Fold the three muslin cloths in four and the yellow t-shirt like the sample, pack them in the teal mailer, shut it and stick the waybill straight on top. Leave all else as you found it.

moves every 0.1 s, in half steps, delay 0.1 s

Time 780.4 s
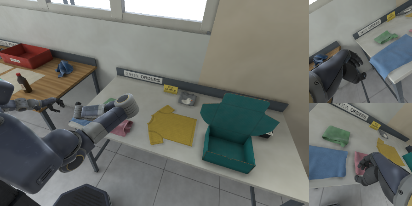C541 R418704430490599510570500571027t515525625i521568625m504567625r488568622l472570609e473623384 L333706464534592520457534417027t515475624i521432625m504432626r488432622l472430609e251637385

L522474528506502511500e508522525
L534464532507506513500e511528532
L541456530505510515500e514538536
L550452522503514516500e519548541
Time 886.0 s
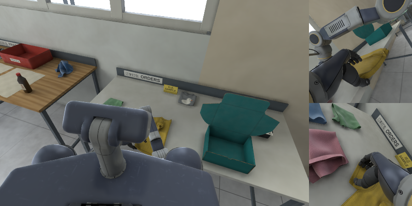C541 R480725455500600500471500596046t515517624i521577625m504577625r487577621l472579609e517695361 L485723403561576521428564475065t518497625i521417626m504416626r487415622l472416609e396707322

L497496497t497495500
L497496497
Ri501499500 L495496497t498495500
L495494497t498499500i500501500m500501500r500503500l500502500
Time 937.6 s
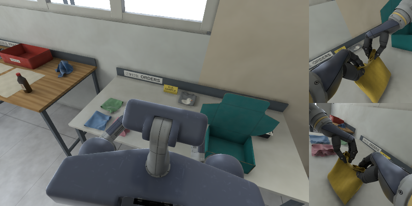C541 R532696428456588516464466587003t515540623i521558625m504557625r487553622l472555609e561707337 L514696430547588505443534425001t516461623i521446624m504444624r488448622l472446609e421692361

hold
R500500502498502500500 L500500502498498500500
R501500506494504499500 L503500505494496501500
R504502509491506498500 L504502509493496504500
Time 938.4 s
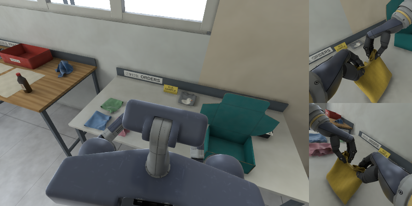C541 R533698432458590509469476592003t515540623i521558625m504557625r487553622l472555609e561705343 L515698434543590499447524419001t516461623i521446624m504445624r488448622l472446609e424688368

R504510518483512498500 L504510518485490505500
R504510518485510497500 L504512518485490505500
R504512518485510497500 L502512518485490507500
R504514518485510499500 L502514518485490505500
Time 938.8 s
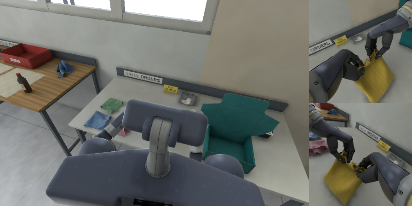C541 R533701436460592501477489597003t515540623i521558625m504557625r487553622l472555609e561702348 L516701438539591490452511413001t516461623i521446624m504445624r488448622l472446609e427684374

R506514517485510499500 L504514518487490505500
R505516515485510499500 L503516516487490505500
R503516516486508501500 L501518516487490505500
R503520516486508501500 L501520516486492503500
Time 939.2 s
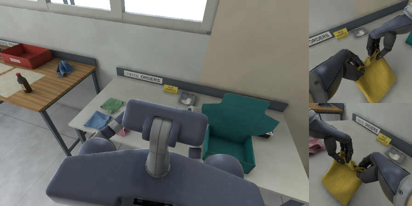C541 R534704439460591494483499599003t515540623i521558625m504557625r487553622l472555609e561700351 L516704442537592484458501409001t516461623i521446624m504445624r488448622l472446609e429682377

R503520516485510499500 L501520514486492503500
R503518514487508499500 L501518512488492503500
R502516510490506500500 L501516512491492504500
R502514508492506500500 L500514508493494504500
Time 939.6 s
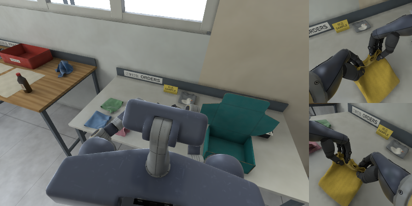C541 R535709443459590486490511599003t515540623i521558625m504557625r487553622l472555609e560696356 L517709445536590476465490407001t515461623i521446624m504445624r488448622l472446609e434680380

R501508506 L499508504496496501500
L500504500498498500500
R502500498500500500500 L500500498
L500498498
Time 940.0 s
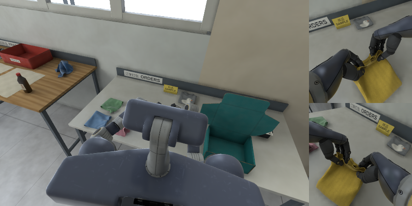C541 R535711444459590484492514599003t515540623i521558625m504557625r487553622l472555609e560696357 L517711446536590474467486407001t515461623i521446624m504445624r488448622l472446609e435680381

hold
hold
R500500500 L500502500
R501504504498502500500 L499504504
R502508508 L499508506498500500500
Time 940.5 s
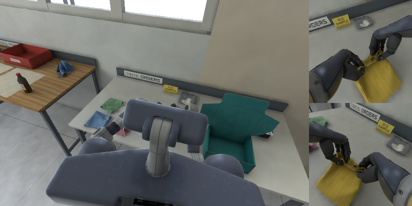C541 R535711445458590484493514599003t515540623i521558625m504557625r487553622l472555609e560695357 L517711447535590474467486407001t515461623i521446624m504445624r488448622l472446609e435679381

R504510509 L500510510e506490509
R504510509498500498500 L502510510498498500500
R502510510498502498500 L500510510
R502510510 L500510510498498500500
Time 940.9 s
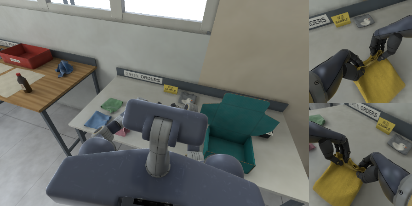C541 R535714447459589483493516598003t515540623i521558625m504557625r487553622l472555609e560694358 L517714449535589473468484407001t515461623i521446624m504445624r488448622l472446609e436678382

R502510510498502500500 L500510510
R504508507 L500508508
R503506503 L501506504498500502500
hold
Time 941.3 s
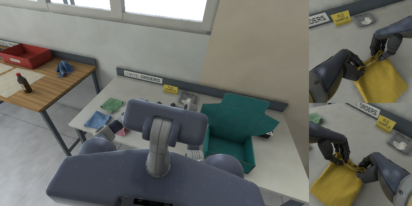C541 R536716449458589482494517598003t515540623i521558625m504557625r487553622l472555609e560693359 L517716452535589472469483407001t515461623i521446624m504445624r488448622l472446609e438678383

L500500498
hold
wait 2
R502498500t500501500i500499500m500501500r500502500l500502500 L500498500502500500500t500499500i499500500m500498501r499498500l500498500
R502498502504500499500t500493501i500505501m500507501r500508500l499509500 L500496500503500497500t500507501i500493501m500492501r499491501l500492501
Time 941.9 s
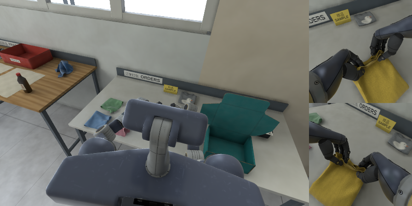C541 R536716449459589482494517598003t515540623i521558625m504557625r487553622l473556609e560693359 L517716452535589472469483407001t515461623i521446624m504445624r488448622l472446609e438678383

R500496502506500501500t500485502i500512501m500512501r500515500l500514500 L498496500505500497500t500514502i500485501m500487501r500484501l500485501
R500496502508500500500t500484501i500513500m500513500r500512500l500514500 L498496502508500498500t499516502i500485501m500488501r501487500l500483500
R500496502510500500500i500509500r500509500l500511500 L500496502510500498500m500491500l499488499
R500496502510500500500m500504500r500506500 L502496502509500496500r500493499l500493499
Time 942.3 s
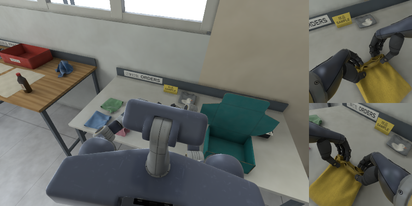C541 R536716451459590487494512599028t515526625i521569625m504569625r487567622l472570610e560694359 L517716453536590476468488406027t515474625i521431625m504432625r488434622l472430610e437678383

R500498502509500502500l500503500 L503496503509500496500t500502500
R501496504509500502500 L501496504510500498500l501499500
R501496504510500500500 L500498502510500498500r500499500
R501496504510500500500 L500498502507500496500
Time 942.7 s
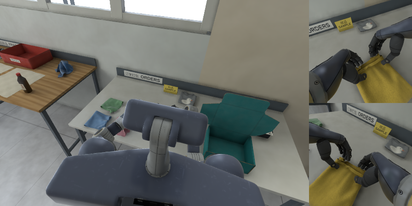C541 R536715452458591494494504600034t515523624i521571625m504572625r487572622l472574610e560696356 L517715454538591483468496405033t515478625i521429626m504429625r488428621l473426609e436681380

R500498500506500501500 L500496502507500496500
R502498500504500501500
L502498498502500500500
hold
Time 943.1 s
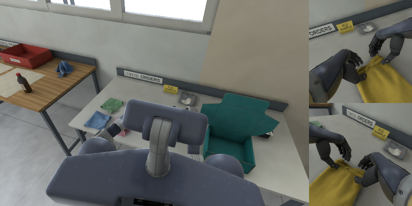C541 R537715453458591497494500600034t515523624i521571625m504572625r487572622l472574610e560697355 L518715455540591486468500405033t515478625i521429626m504429625r488428621l473426609e436682380

R500498498
L500500498
R500498500502500500500 L500500500
R501496504506500501500 L501496504506500499500
R502494508511500502500 L500494508512500497500
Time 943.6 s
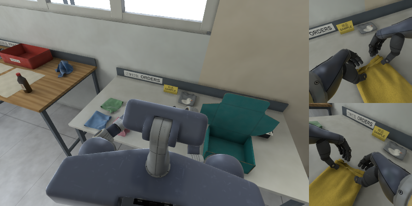C541 R536715453458591499494499600034t515523624i521571625m504572625r487572622l472574610e560697355 L518715456540591488468502405033t515478625i521429626m504429625r488428621l473426609e436682379

R505492513518500500500 L499492515517500494500
R506492517523500501500 L500490518523500491500
R505492515525500503500 L500490516525498492500e493514487
R505490513525500503500 L501490514523498493500
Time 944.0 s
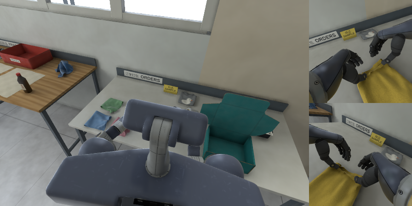C541 R537714457457590511494485599034t515523624i521571625m504572625r487572622l472574610e561698353 L518714460545590500469515406033t515478625i521429626m504429625r488428621l473426609e435684377

R505490511519500502500 L500490510517500494500
R506488511513500501500 L498490511511500495500
R506490507508500500500 L500490508507500496500
R503490505508502500500 L501490506506500499500
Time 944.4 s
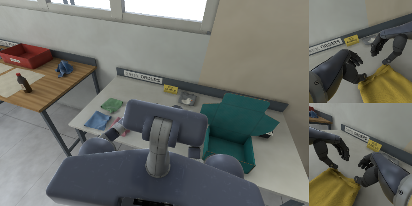C541 R539711461456587522494472596034t515523624i521571625m504572625r487572622l472574610e561700351 L518711463548587510470528409033t515478625i521429626m504429625r488428621l473426609e434687375

R500492502 L500490502506500499500
R500494498504500499500 L500492500506500499500
R500496498
hold
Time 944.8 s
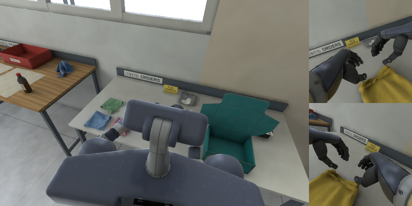C541 R539710461457586526494469595034t515523624i521571625m504572625r487572622l472574610e561700350 L518710464549586514470531410033t515478625i521429626m504429625r488428621l473426609e434687375

hold
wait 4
R501492494500498500500 L500492498498502500500
R501484487498496498500 L498484498498506502500
R504474479497492495500 L494474499499510506500
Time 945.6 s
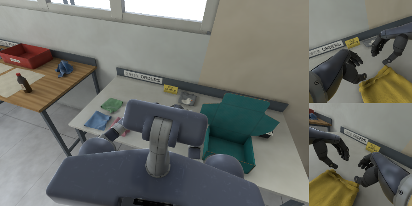C541 R539709461456586525493469595034t515523624i521571625m504572625r487572622l472574610e561700351 L518709464549587512469530410033t515478625i521429626m504429625r488428621l473426609e433686376

R503466475496490493500 L491466498498514509500
R501460469496488493500 L489458498498516511500
R501458465494486491500 L487456499498516511500
R500462463494486491500 L485462499496518511500
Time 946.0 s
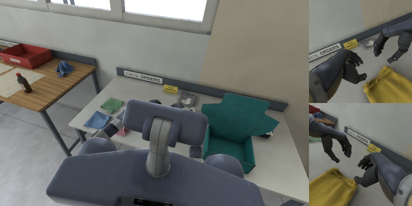C541 R539703456459589520486472595034t515523624i521571625m504572625r487572622l472574610e562700351 L516703464544589507459527413033t515478625i521429626m504429625r488428621l473426609e432681379

R498468464494486491500 L485468497496518511500
R492478465494486491500 L487476495498518511500
R488486466496484491500 L487486495500520508500e499474515
R488494466500480492500 L485492495502520508500
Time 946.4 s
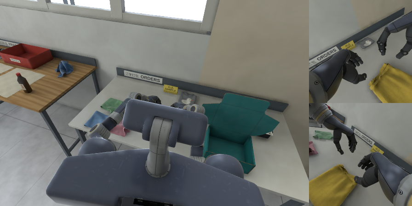C541 R538696447464593511473478594034t515523624i521571625m504572625r487572622l472574610e563698353 L512696464537593499444521420033t515478625i521429626m504429625r488428621l473426609e431672384

R488498464500478492500 L482494494504520507500
R486498464500480492500 L484496491506520507500
R486498464503480493500 L484496491506520507500
R486500462503478493500 L482494492504520507500
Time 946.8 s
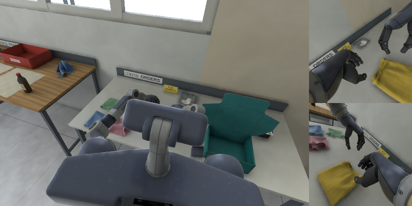C541 R535696439469595507457480588034t515523624i521571625m504572625r487572622l472574610e564699352 L508695462531595497431520430033t515478625i521429626m504429625r488428621l473426609e430670385

R484500463500478492500 L483494489504520507500
R482498463500478492500 L483496487504520507500
R482498463503478493500 L481496488504518507500
R482498463503478493500 L481494486503520505500
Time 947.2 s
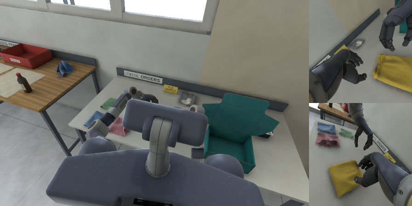C541 R532696431474597503442482579034t515523624i521571625m504572625r487572622l472574610e564700351 L504695461525597495420518442033t515478625i521429626m504429625r488428621l473426609e430669385

R481498461502478491500 L480496484504520507500
R479498462502478491500 L480496484504520507500
R477500462500478492500 L480498484504520507500
R477500462500478492500 L480498482504520507500
